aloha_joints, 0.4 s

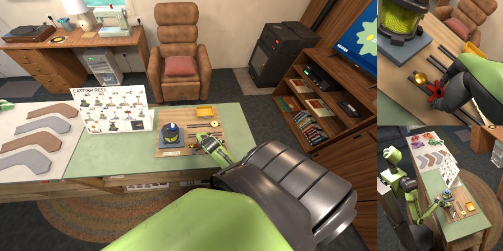R joints -19 19 111 -58 31, 380 -275 26, 0 0 -100, 95 -33 0, 13, tips 15 27 124, 15 66 125, 6 45 63, -10 43 56. Torso joints 816. Base. Head -31 56. Camera 111 -37 759, 48 -29 -83, -51 -86 0
[-0.331, 0.329, 1.935, -1.011, 0.537, 0.14, 0.015, 0.027, 0.124, 0.015, 0.066, 0.125, 0.006, 0.045, 0.063, -0.010, 0.043, 0.056, 0.816, 0.000, 0.000, 0.000, -0.539, 0.974]

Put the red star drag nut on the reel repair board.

[-0.331, 0.334, 1.954, -1.033, 0.548, 0.23, 0.015, 0.020, 0.124, 0.015, 0.073, 0.125, 0.006, 0.044, 0.065, -0.010, 0.042, 0.058, 0.816, 0.000, 0.000, 0.000, -0.537, 0.973]
